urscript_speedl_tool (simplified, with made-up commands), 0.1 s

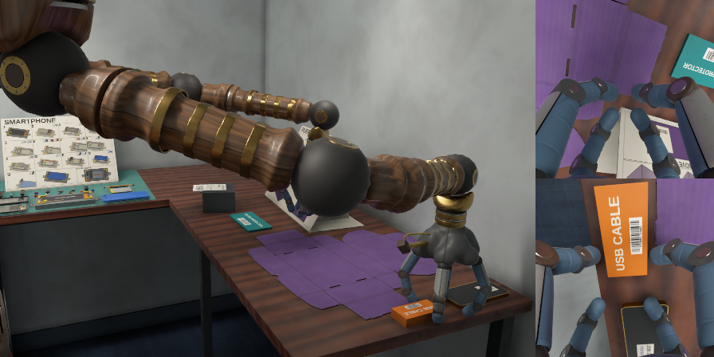R 373 516 937, 0 100 0, 42 0 91, 85, tips 0 -53 179, 54 0 179, 0 52 179, -53 0 178. L 100 445 1358, -20 98 7, -98 -20 2, 30, tips 0 25 179, 24 0 179, 0 -24 179, -24 0 178. Base. Camera 538, 0 25 97, 100 -1 0

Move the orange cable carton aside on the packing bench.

right: speedl(in_tool([0.002, 0.003, -0.050, 0.00, 0.00, 0.00]), a=5)
right: rq_move(139)
right: set_thumb([0.000, 0.000, 0.000])
right: set_index([0.000, 0.000, 0.000])
right: set_middle([0.000, 0.000, 0.000])
right: set_ring([0.000, 0.000, 0.000])
left: speedl(in_tool([0.000, 0.000, 0.000, 0.00, 0.00, 0.00]), a=5)
left: rq_move(216)
left: set_thumb([0.000, 0.000, 0.000])
left: set_index([0.000, 0.000, 0.000])
left: set_middle([0.000, 0.000, 0.000])
left: set_ring([0.000, 0.000, 0.000])
set_base([0.000, 0.000, 0.00])
